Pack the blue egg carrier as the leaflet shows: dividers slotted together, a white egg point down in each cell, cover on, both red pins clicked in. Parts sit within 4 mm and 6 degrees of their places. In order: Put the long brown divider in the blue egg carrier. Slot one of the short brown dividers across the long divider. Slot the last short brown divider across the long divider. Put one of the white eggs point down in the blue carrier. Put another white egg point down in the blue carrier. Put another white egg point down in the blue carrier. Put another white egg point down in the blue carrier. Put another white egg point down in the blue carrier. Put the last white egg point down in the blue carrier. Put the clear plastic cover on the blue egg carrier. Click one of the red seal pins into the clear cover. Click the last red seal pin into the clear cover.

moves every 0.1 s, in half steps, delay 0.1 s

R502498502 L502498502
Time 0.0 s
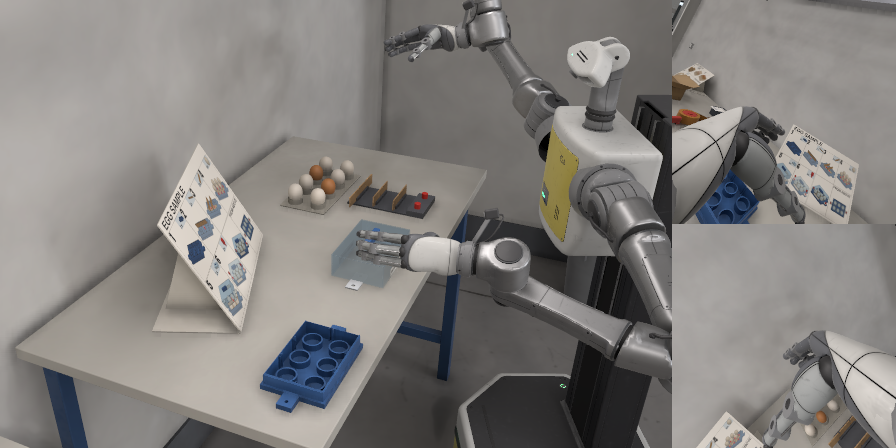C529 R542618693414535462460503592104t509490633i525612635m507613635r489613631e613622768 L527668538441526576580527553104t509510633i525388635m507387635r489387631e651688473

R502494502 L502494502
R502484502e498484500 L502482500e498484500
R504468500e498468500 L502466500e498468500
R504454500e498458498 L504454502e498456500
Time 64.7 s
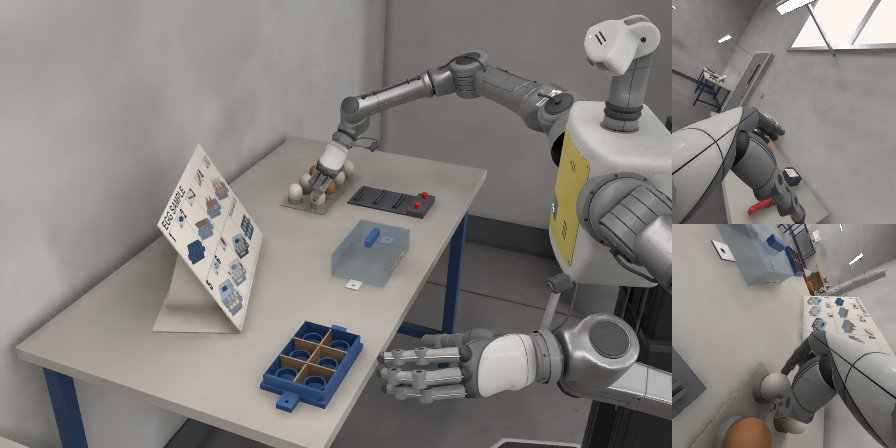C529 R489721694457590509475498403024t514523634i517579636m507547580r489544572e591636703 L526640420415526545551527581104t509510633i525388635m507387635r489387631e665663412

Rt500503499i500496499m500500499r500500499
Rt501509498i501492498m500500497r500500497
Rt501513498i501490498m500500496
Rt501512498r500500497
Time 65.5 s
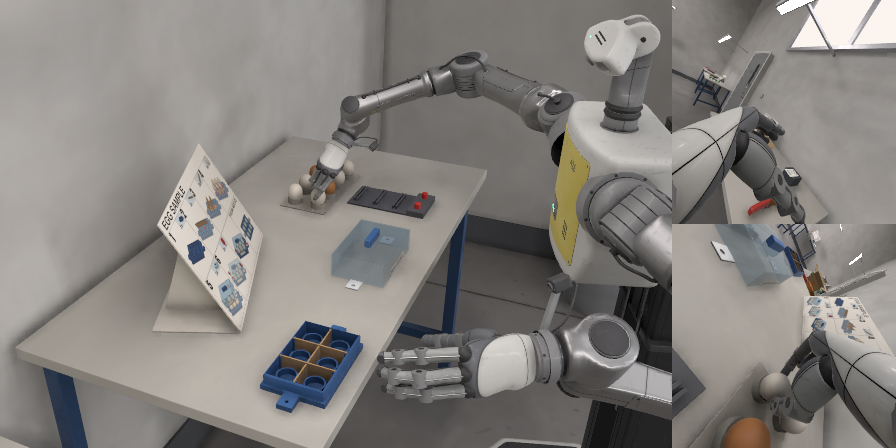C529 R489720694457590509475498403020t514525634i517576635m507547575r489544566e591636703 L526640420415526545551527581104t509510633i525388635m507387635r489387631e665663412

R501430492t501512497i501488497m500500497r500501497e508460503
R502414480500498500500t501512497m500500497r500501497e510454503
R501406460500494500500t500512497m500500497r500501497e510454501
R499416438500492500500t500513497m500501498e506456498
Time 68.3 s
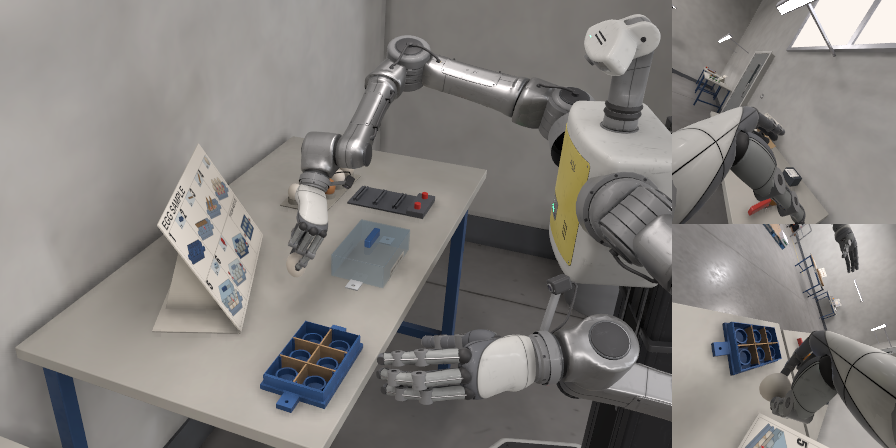C529 R482692555458590489523499403021t514525634i516575635m507549568r489546560e543616654 L526640420415526545551527581104t509510633i525388635m507387635r489387631e665663412

R497496394498490502500t500514497e467520414
R497500394498488500500t500514497e470526410
R495504396498488500500t500514497
R495514398500490502500t500514497
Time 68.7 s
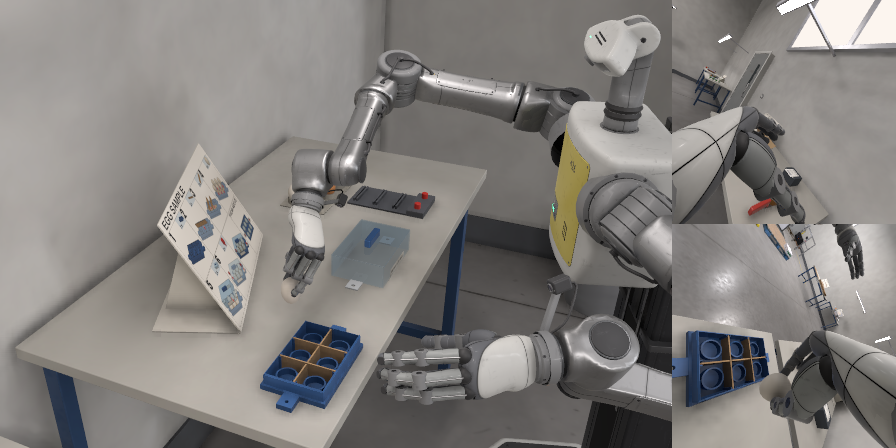C529 R481692532460590485531498405021t514525634i516575635m507549568r489546560e536619636 L526640420415526545551527581104t509510633i525388635m507387635r489387631e665663412

R498526400500490502500t500514497
R499538418498492502500t500514497e489552415
R499548446498494502500t500514497e497544438
R500546474t500514497
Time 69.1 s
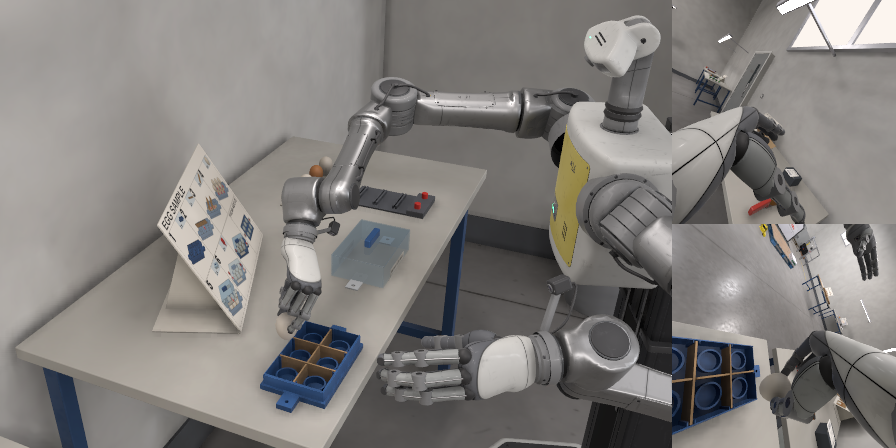C529 R480699512461590482537498407021t514525634i516575635m507549568r489546560e533629617 L526640420415526545551527581104t509510633i525388635m507387635r489387631e665663412

R501532492t500514497
R502518502t500514497
Rt500514497
Rt500514497
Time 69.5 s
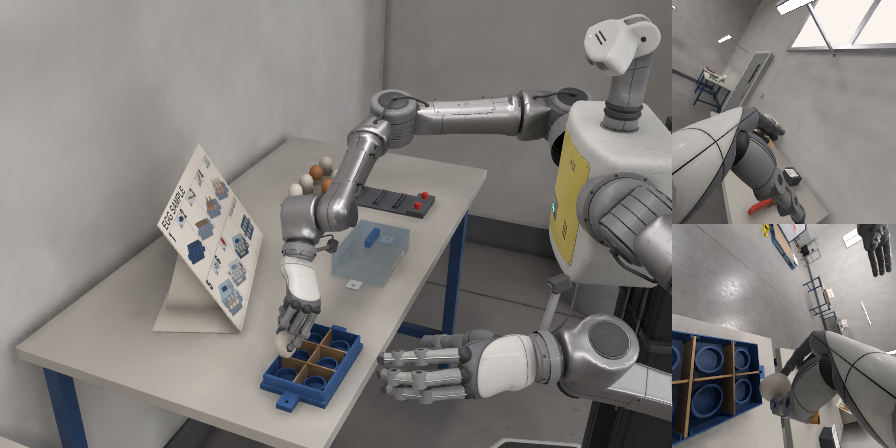C529 R479706510460590482538498408021t514525634i516575635m507549568r489546560e533634612 L526640420415526545551527581104t509510633i525388635m507387635r489387631e665663412

Rt500514497
Rt499514497
Rt499514497
Rt499514497
Rt499514497
Rt499514497
Rt499514497
Rt499514497
R504498504t499514497
Rt499514497
Rt499514497
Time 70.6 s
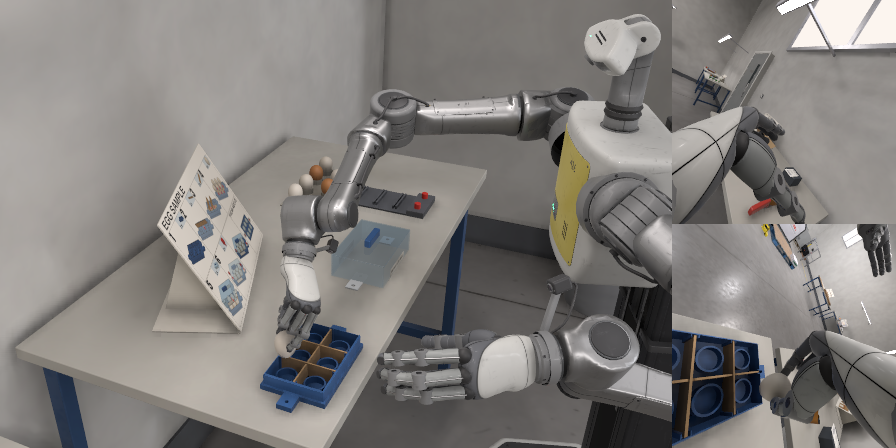C529 R479706510460590482538498408021t514525634i516575635m507549568r489546560e533634612 L526640420415526545551527581104t509510633i525388635m507387635r489387631e665663412

Rt499514497
Rt499514497
R502500504t499514497
R502516504500500498500t499514497
R502534504498500498500t499514497
R502546502498500498500t499514497
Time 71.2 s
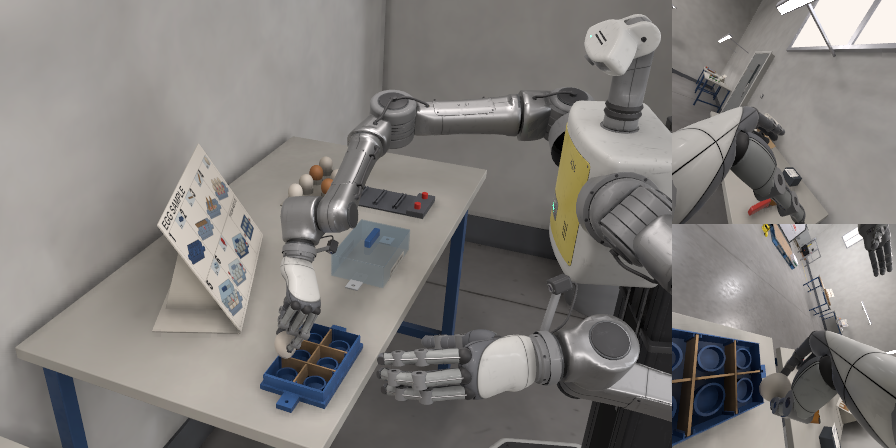C529 R479707510460590482538498408021t514525634i516575635m507549568r489546560e533635612 L526640420415526545551527581104t509510633i525388635m507387635r489387631e665663412

R502548502498500498500t499514497
R502542502t499514497
R504534502t499514497e503522488
R502522502t499514497
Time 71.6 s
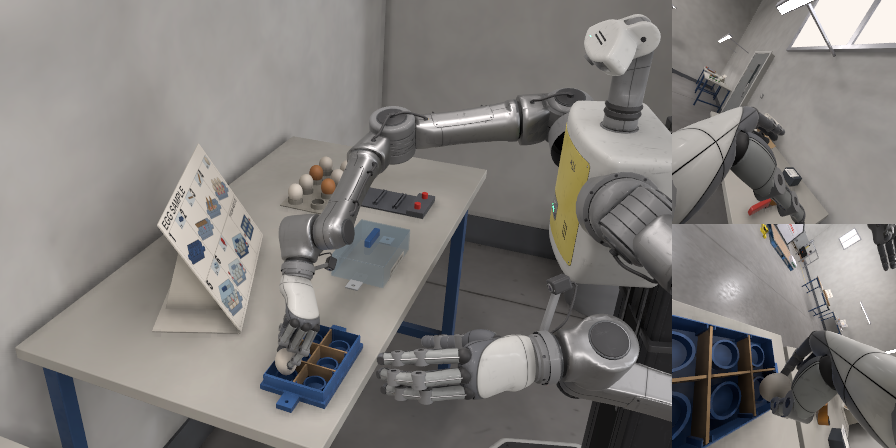C529 R479717510462590480538496408021t514525634i516575635m507549568r489546560e533644611 L525640420415526545551527581104t509510633i525388635m507387635r489387631e665663412

R502512502t499514497
R504504502t499514497
Rt498514497
Rt498514497
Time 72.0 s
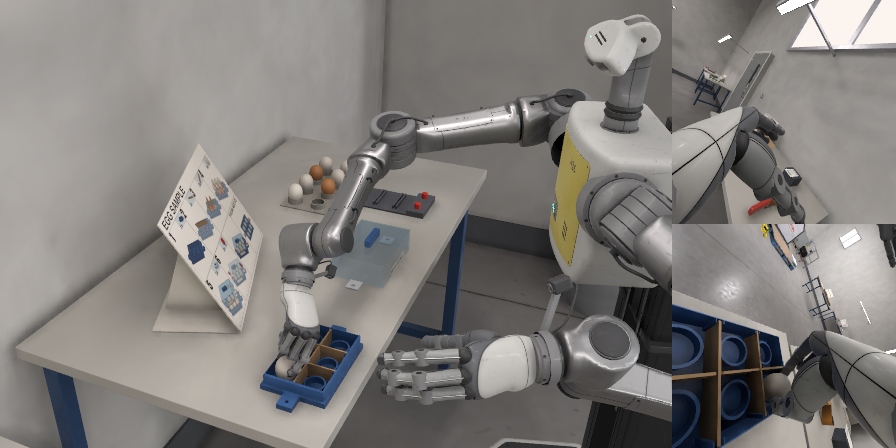C529 R479721510462590480538496408021t514525634i516575635m507549568r489546560e534646610 L526640420415526545551527581104t509510633i525388635m507387635r489387631e665663412

R502498502t498514497
Rt499510498i502490498
Rt499503499i500497499
Rt500499500i500501500
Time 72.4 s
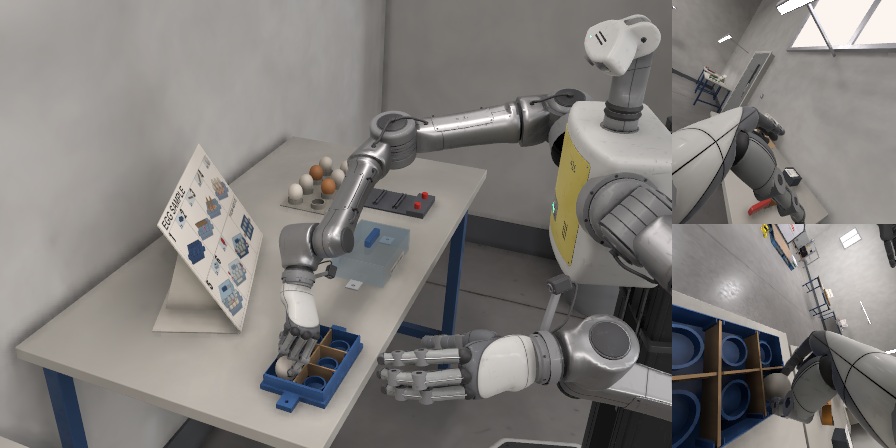C529 R479721510462590481538496408021t514525634i517575635m507549568r489546560e534646610 L526640420415526545551527581104t509510633i525388635m507387635r489387631e665663412

hold
Ri500501500
Rt500499500
Rt500497500i500503500
Rt499495500i500505500m500499504r500499503
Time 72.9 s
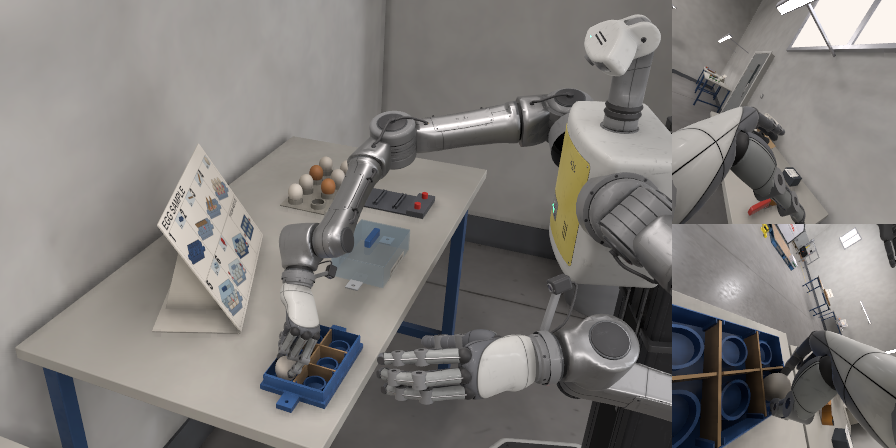C529 R479721510462590481538496408024t514523634i516578635m507549568r489546560e534646610 L526640420415526545551527581104t509510633i525388635m507387635r489387631e665663412

Rm500498507r500499506
Rt500498500m500498508r500499507
R502494502m500500507r500499506
R502476502m500500505r500499505
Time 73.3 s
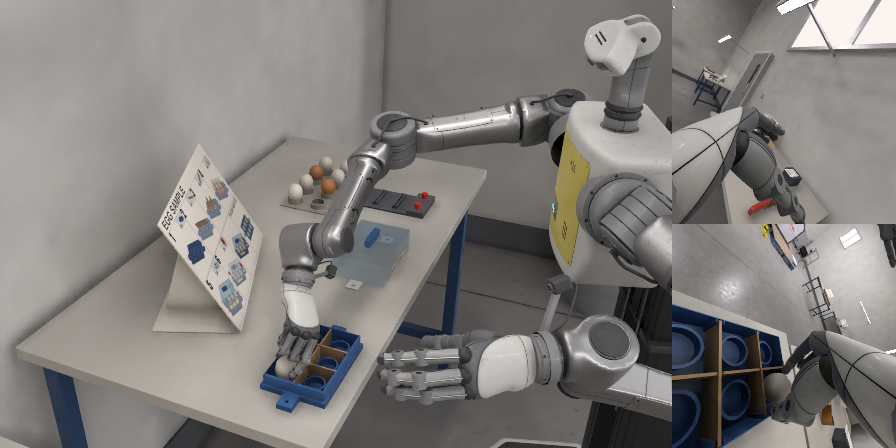C529 R479721510462590481538496408030t513519634i516582635m507547573r489545564e534646610 L526640420415526545551527581104t509510633i525388635m507387635r489387631e665663412

R504452504r500499504
R505426518m500500502
R505412538e495436539
R509422563500502500500e499438562
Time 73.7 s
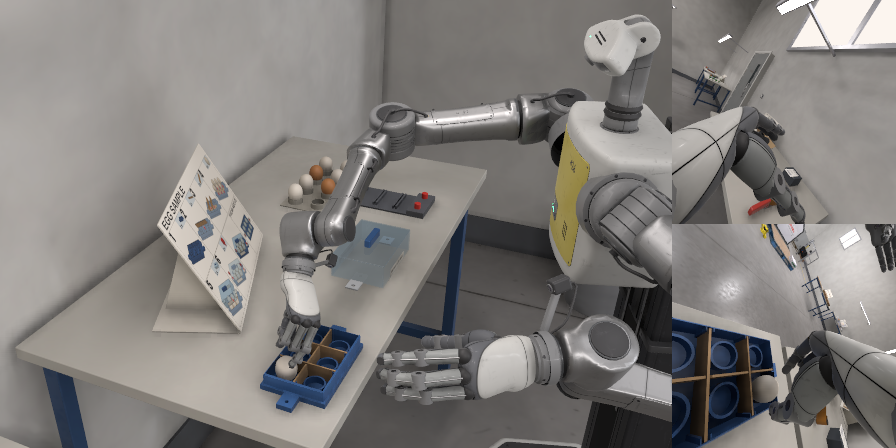C529 R479712511462590481538496408030t513519634i516583635m507547579r489544571e533640613 L526640420415526545551527581104t509510633i525388635m507387635r489387631e665663412

R511440587e505454580
R513462603500502498500e514472595
R513478611500502498500e518482595
R515490613500504498500e524484594
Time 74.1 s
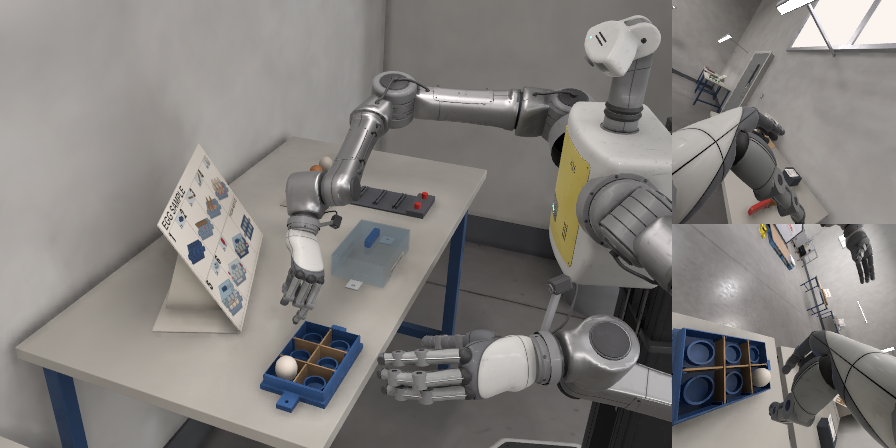C529 R481699528461590481537496407030t513519634i516583635m507547580r489544571e534628631 L526640420415526545551527581104t509510633i525388635m507387635r489387631e665663412

R515496613502504500500
R515500613502506500500
R515502613500506498500e540500589
R513500613500506498500e543500585
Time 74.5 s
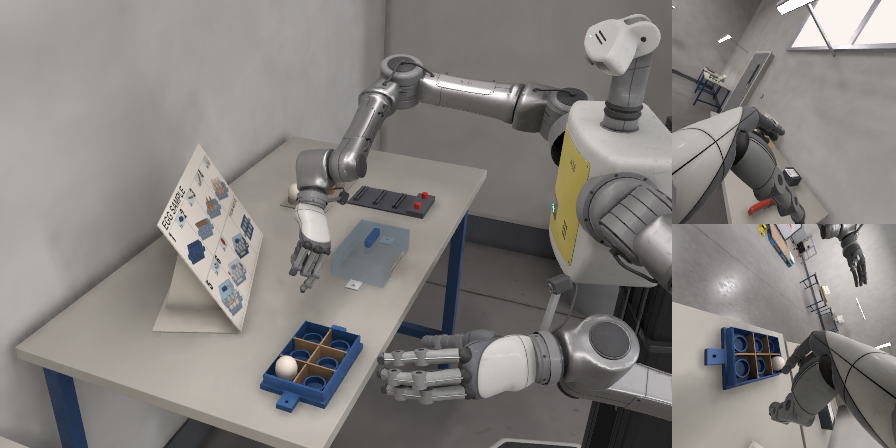C529 R484698551460590483533497406030t513519634i516583635m507547580r489544571e541625651 L526640420415526545551527581104t509510633i525388635m507387635r489387631e665663412

R513500613502506498500e545502579
R515502613502508498500e549502576
R515502613500508498500e552498572
R515500613500510500500e556500570
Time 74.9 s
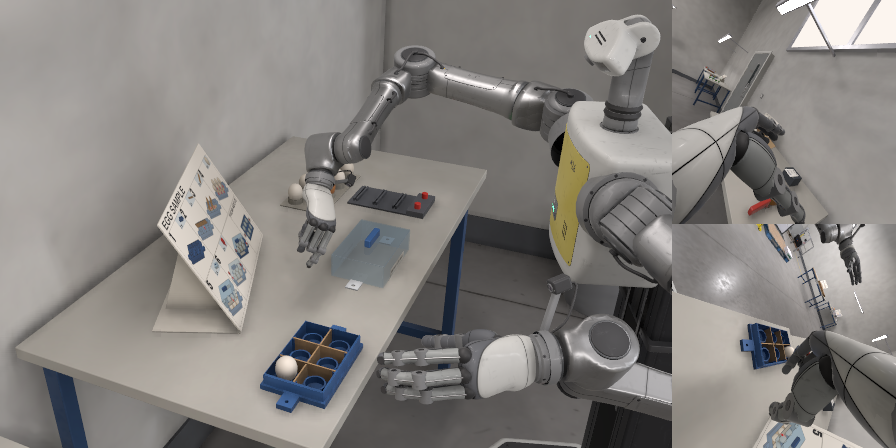C529 R487698575460590485529497404030t513519634i516583635m507547580r489544571e551624669 L526640420415526545551527581104t509510633i525388635m507387635r489387631e665663412

R513500611502510500500e558504565
R513500613502510500500e557504559
R513500613500510498500e561498555
R515500611500512498500
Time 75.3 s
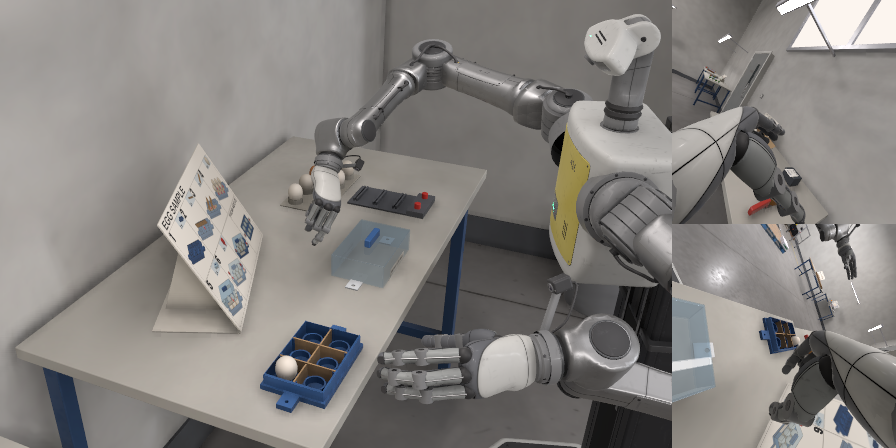C529 R489698599458590488522497402030t513519634i516583635m507547580r489544571e564624684 L526640420415526545551527581104t509510633i525388635m507387635r489387631e665663412

R515500609502512500500
R515498609502512500500
R515500611500514500500e559494537
R513500611500514500500
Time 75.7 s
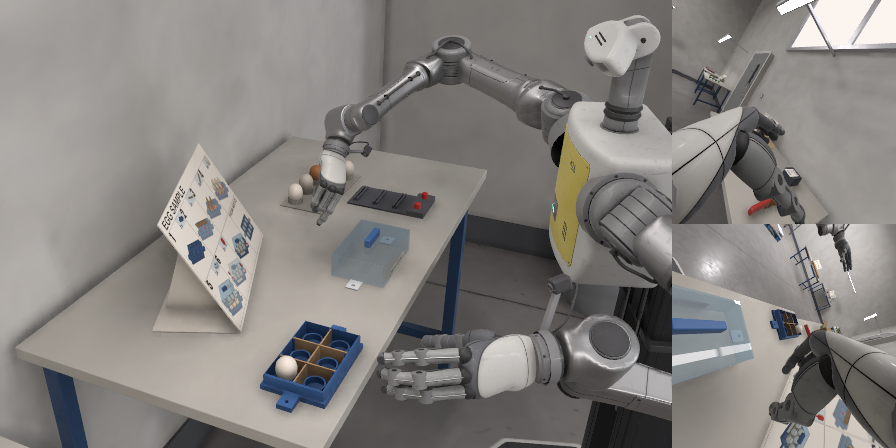C529 R492698622457590492513497401030t513519634i516583635m507547580r489544571e577624695 L526640420415526545551527581104t509510633i525388635m507387635r489387631e665663412

R513498611502516500500
R515500609502516498500
R513500609500516500500e546496520
R513500607500516500500e544492516
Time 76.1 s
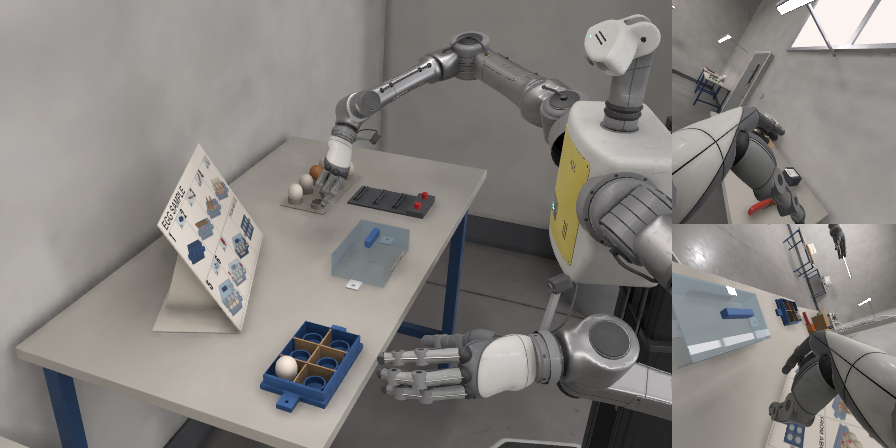C529 R495698646457590497502497400030t513519634i516583635m507547580r489544571e590623701 L526640420415526545551527581104t509510633i525388635m507387635r489387631e665663412

R513498609502518500500e539496515
R515498609502518500500e537496513
R515498609502518500500e535498511
R513498609502520500500e527496508
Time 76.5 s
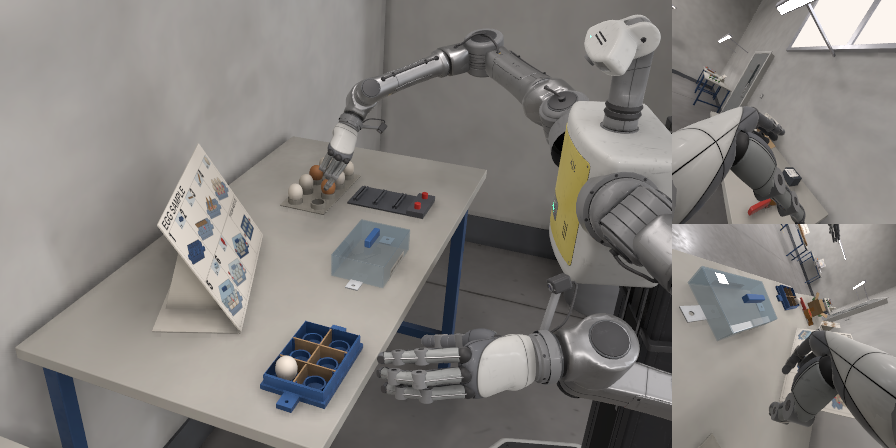C529 R497698669457590502489497401030t513519634i516583635m507547580r489544571e599622705 L526640420415526545551527581104t509510633i525388635m507387635r489387631e665663412

R513500609500520500500
R515500607500520500500
R513500609502522500500
R513502607502522500500
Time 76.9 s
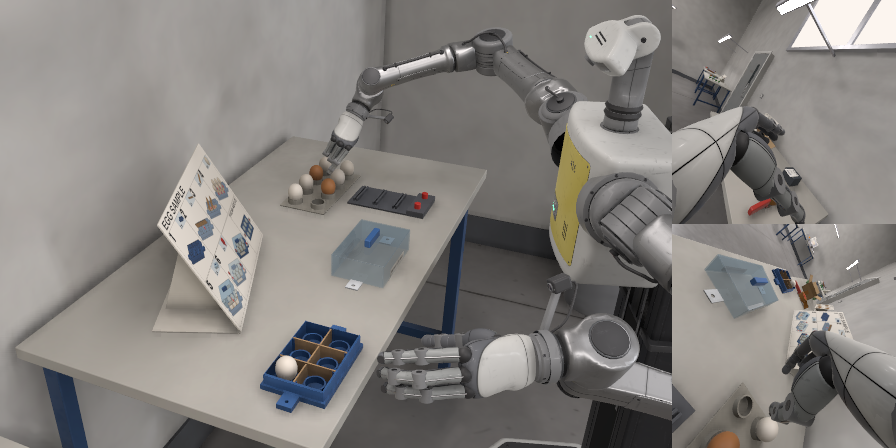C529 R500698693457590508475497403030t513519634i516583635m507547580r489544571e605622706 L526640420415526545551527581104t509510633i525388635m507387635r489387631e665663411

R515508607502522500500e504504502
R513518603502524500500
R512532597502522500500
R510546571502516500500
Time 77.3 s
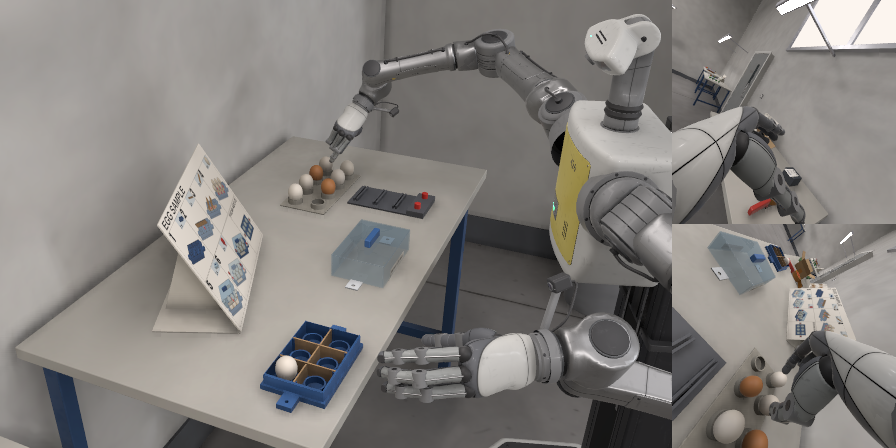C529 R502700716460590516459498409030t513519634i516583635m507547580r489544571e607624707 L526640420415526545551527581104t509510633i525388635m507387635r489387631e665663412

R506550544502512500500
R504542520
R502526506
R502508498
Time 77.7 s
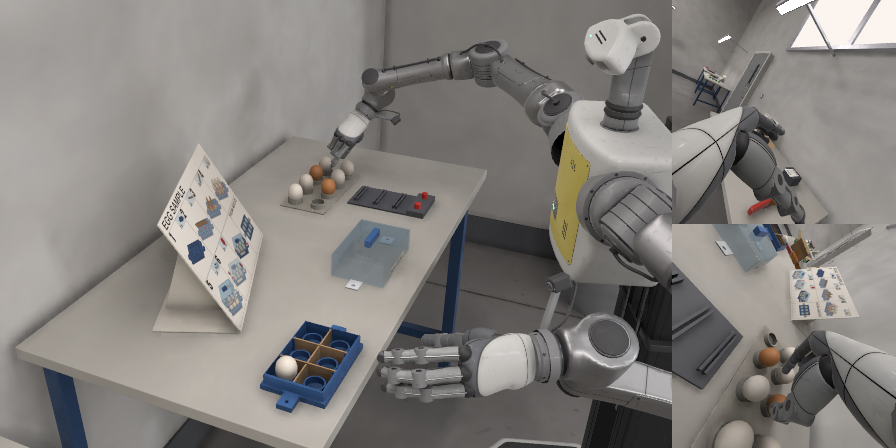C529 R504711728462590519451498413030t513519634i516583635m507547580r489544571e604630707 L526640420415526545551527581104t509510633i525388635m507387635r489387631e665663412

hold
hold
hold
hold
hold
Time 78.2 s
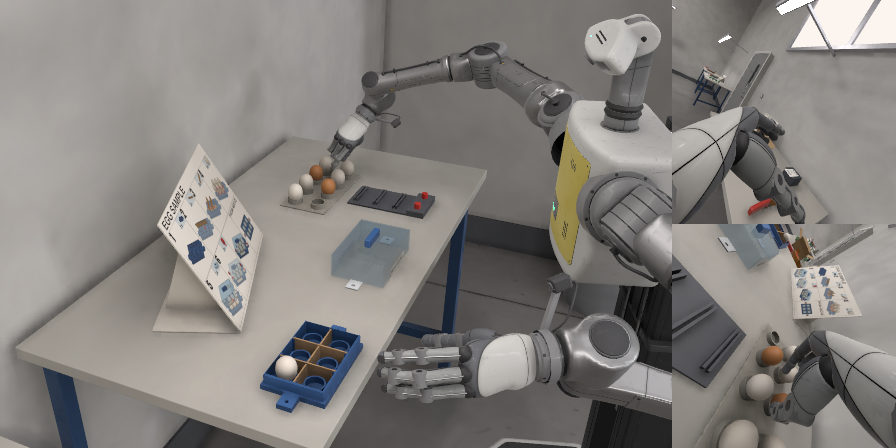C529 R504712728461590520451499413030t513519634i516583635m507547580r489544571e604631707 L526640420415526545551527581104t509510633i525388635m507387635r489387631e665663412

hold
R502498496
hold
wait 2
R502514496500502502500
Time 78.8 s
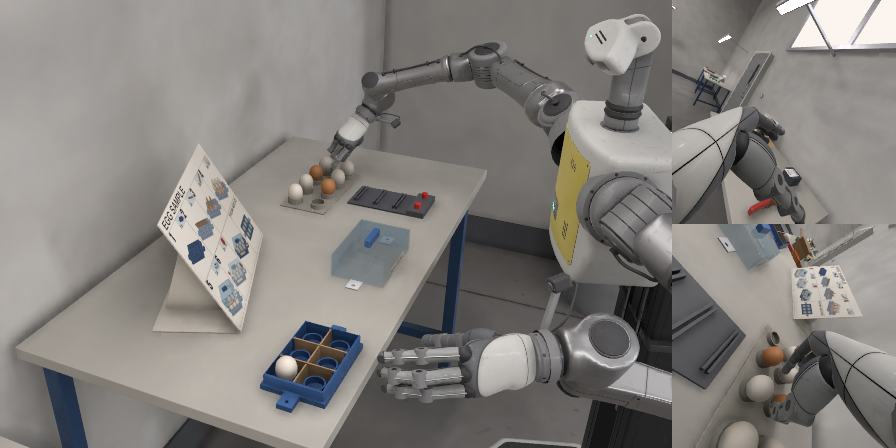C529 R504712727462590520451499413030t513519634i516583635m507547580r489544571e604631707 L526640420415526545551527581104t509510633i525388635m507387635r489387631e665663412

R501528494
R501536494
R502532498
R502524500
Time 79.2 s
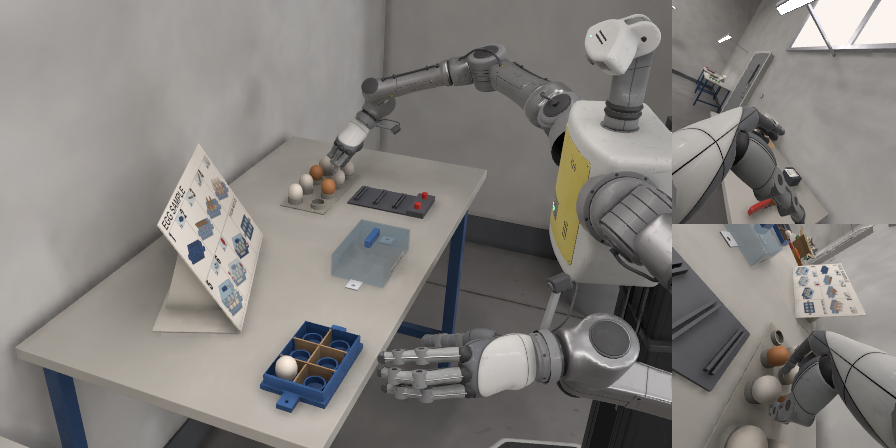C529 R503717726461590520451498413030t513519634i516583635m507547580r489544571e603634707 L526640420415526545551527581104t509510633i525388635m507387635r489387631e665663412

R502512500
R502504500
R502500500
hold
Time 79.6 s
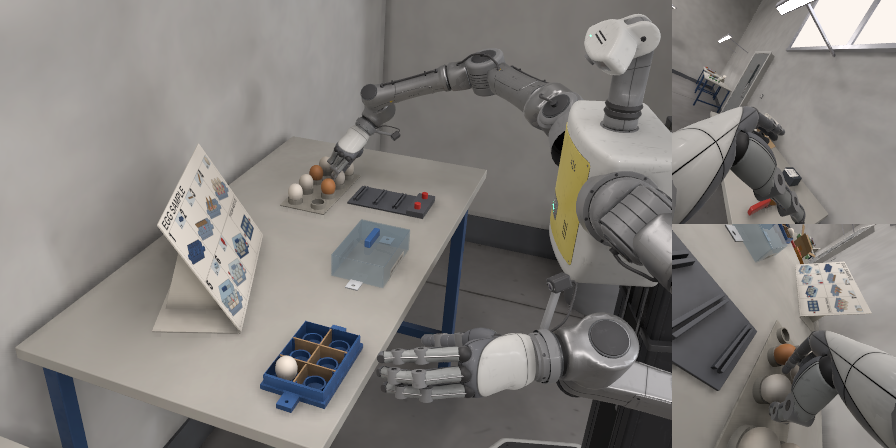C529 R503721727461590520451498413030t513519634i516583635m507547580r489544571e603636707 L526640420415526545551527581104t509510633i525388635m507387635r489387631e665663412

hold
Rt501503500i500497500
Rt501504500i500495500
Rt501504500
Rt501503500i500496500
Rt501503500i500496500
